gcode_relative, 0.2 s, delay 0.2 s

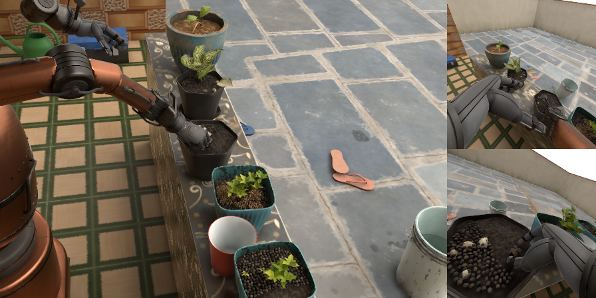R 689 9 144, 32 32 -89, 76 -64 5, 19, tips 13 18 105, 12 61 105, 5 36 62, -8 34 56. L 461 97 432, 64 -48 -59, -46 -86 21, 81, tips 13 10 103, 18 -89 104, 3 -89 105, -11 -90 102. Camera 435 -1065 1046, 22 74 -64, 97 -23 7

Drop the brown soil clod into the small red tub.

T1 G91 G1 X0.0 Y0.0 Z0.0 A0.0 B0.0 C0.0 S9.4
T1 M100 (thumb) 0.3 2.1 0.0
T1 M100 (index) 0.1 -2.2 0.0
